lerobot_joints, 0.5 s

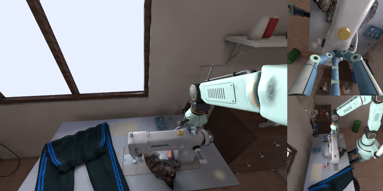R joints 7 1 115 -8 52 8, 382 -78 281, 4 -14 -99, 98 -17 7, 5, tips 0 -8 146, 12 5 147, -9 6 147. Torso joints 249. Base. Camera 61 204 754, 80 -6 -59, -8 -100 0
{"j1.pos": 6.8, "j2.pos": 0.8, "j3.pos": 115.2, "j4.pos": -8.4, "j5.pos": 51.8, "j6.pos": 8.2, "grip.pos": 3, "thumb_x.pos": 0.0, "thumb_y.pos": -7.8, "thumb_z.pos": 146.2, "index_x.pos": 11.9, "index_y.pos": 4.7, "index_z.pos": 146.8, "middle_x.pos": -9.1, "middle_y.pos": 5.5, "middle_z.pos": 146.8, "t1.pos": 248.9, "forward.pos": 0.0, "left.pos": 0.0, "turn_left.pos": 0.0}

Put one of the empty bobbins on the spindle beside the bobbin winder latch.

{"j1.pos": 12.0, "j2.pos": 3.4, "j3.pos": 111.7, "j4.pos": 1.9, "j5.pos": 56.3, "j6.pos": -3.1, "grip.pos": 25, "thumb_x.pos": 0.0, "thumb_y.pos": 19.4, "thumb_z.pos": 126.1, "index_x.pos": -24.7, "index_y.pos": -14.1, "index_z.pos": 114.5, "middle_x.pos": 25.7, "middle_y.pos": -15.3, "middle_z.pos": 113.7, "t1.pos": 248.9, "forward.pos": -0.2, "left.pos": 0.1, "turn_left.pos": 0.0}
